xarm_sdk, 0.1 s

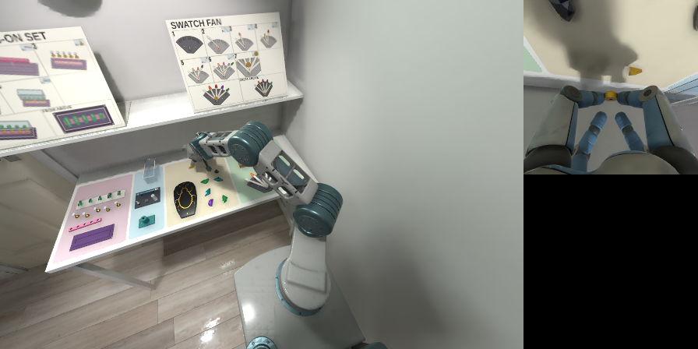R 754 260 88, 68 22 -70, 25 83 50, 32, tips 0 -27 156, 27 0 156, 0 24 155, -23 0 155. Base. Camera 13 140 726, 61 -19 -77, -30 -95 0
arm.set_servo_cartesian([754.1, 259.8, 87.7, 144.3, 30.3, 143.0])
arm.set_gripper_position(171)
arm.move_thumb(0.0, -27.0, 156.4)
arm.move_index(27.1, 0.0, 156.4)
arm.move_middle(0.0, 24.4, 155.2)
arm.move_ring(-23.1, 0.0, 155.1)
base.move(0.0, 0.0, 0.0)

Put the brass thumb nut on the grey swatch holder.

arm.set_servo_cartesian([697.5, 216.9, 91.5, 144.8, 30.0, 143.2])
arm.set_gripper_position(141)
arm.move_thumb(0.0, -23.9, 155.4)
arm.move_index(21.1, 0.0, 154.4)
arm.move_middle(0.0, 22.2, 155.0)
arm.move_ring(-20.1, 0.0, 154.1)
